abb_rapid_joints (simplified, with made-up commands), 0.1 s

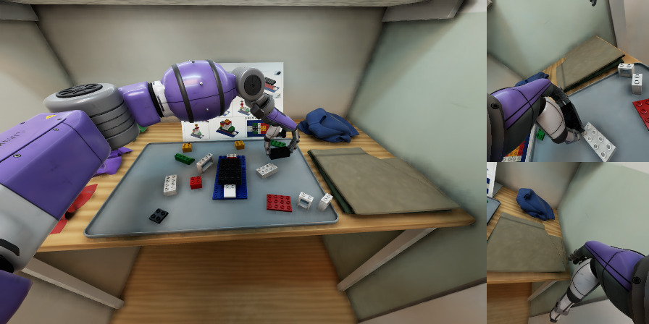R joints 132 78 -75 117 -106 83 -134, 513 -335 165, 0 0 -100, 99 -14 0, 96, tips 15 -12 123, 21 106 124, 4 106 125, -13 107 122. L joints 127 36 -87 81 97 -57 -12, 633 72 77, 1 0 -100, -57 82 0, 57, tips 15 -12 124, 23 -84 125, 5 -84 125, -10 -40 61. Torso joints 276. Base. Head 21 39. Camera 205 30 368, 72 27 -63, 35 -94 0
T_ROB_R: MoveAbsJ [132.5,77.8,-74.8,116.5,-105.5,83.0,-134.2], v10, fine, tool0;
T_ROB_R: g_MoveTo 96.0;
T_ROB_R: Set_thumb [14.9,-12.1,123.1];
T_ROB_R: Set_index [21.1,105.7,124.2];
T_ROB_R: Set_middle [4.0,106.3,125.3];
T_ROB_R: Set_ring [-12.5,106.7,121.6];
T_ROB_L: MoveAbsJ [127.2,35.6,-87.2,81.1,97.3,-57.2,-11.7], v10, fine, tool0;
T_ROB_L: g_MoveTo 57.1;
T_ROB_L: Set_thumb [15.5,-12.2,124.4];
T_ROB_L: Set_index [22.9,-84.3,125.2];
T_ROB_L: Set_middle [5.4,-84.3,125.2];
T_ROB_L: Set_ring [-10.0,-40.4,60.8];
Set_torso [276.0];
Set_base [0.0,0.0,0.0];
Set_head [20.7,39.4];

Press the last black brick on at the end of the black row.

T_ROB_R: MoveAbsJ [132.2,77.8,-74.9,116.6,-105.7,82.8,-134.1], v20, fine, tool0;
T_ROB_L: MoveAbsJ [127.0,43.3,-85.0,82.9,104.2,-61.6,-23.3], v400, fine, tool0;
T_ROB_L: g_MoveTo 42.4;
T_ROB_L: Set_thumb [18.5,-55.2,111.4];
T_ROB_L: Set_index [21.4,-60.4,121.3];
T_ROB_L: Set_middle [5.2,-61.6,119.4];
T_ROB_L: Set_ring [-10.0,-41.4,58.3];
Set_torso [277.9];
